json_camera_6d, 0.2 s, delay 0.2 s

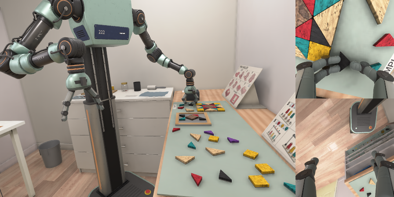R -247 49 645, 8 97 23, 66 -23 72, 126, tips 0 -75 146, 12 74 147, -12 74 147. L 330 45 1288, 8 97 23, -100 9 -4, 20, tips 0 20 129, 12 -17 131, -12 -17 131. Base. Camera 390, -8 -97 -24
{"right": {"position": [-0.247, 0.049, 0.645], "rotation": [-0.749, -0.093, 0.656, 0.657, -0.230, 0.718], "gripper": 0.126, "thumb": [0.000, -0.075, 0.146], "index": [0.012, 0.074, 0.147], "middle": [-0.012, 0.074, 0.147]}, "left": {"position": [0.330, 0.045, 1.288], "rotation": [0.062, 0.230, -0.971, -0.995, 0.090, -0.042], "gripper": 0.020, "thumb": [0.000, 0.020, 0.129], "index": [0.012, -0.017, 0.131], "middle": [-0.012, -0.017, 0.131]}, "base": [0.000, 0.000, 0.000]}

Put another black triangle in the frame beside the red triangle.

{"right": {"position": [-0.247, 0.049, 0.645], "rotation": [-0.749, -0.093, 0.656, 0.657, -0.230, 0.718], "gripper": 0.126, "thumb": [0.000, -0.075, 0.146], "index": [0.012, 0.074, 0.147], "middle": [-0.012, 0.074, 0.147]}, "left": {"position": [0.331, 0.043, 1.287], "rotation": [0.071, 0.230, -0.971, -0.994, 0.099, -0.049], "gripper": 0.005, "thumb": [0.000, 0.015, 0.127], "index": [0.012, -0.013, 0.129], "middle": [-0.012, -0.013, 0.129]}, "base": [0.000, 0.000, 0.000]}
